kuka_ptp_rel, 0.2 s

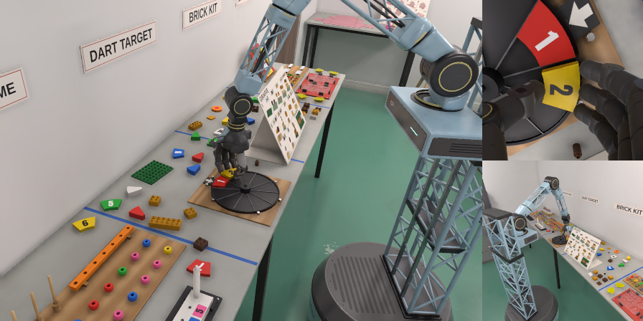R joints 6 54 6 105 -21 21 74, 706 -19 38, 3 -4 -100, 55 -83 5, 40, tips 0 -33 176, 30 27 178, 0 30 178, -30 26 178. Torso joints 632. Base. Camera 706 1174 826, -2 -85 -53, -100 -1 6

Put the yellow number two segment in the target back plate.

PTP_REL {A1 -0.04, A2 0.40, A3 -0.10, A4 -0.23, A5 0.01, A6 -0.20, A7 -0.04}
GRIP(25.1)
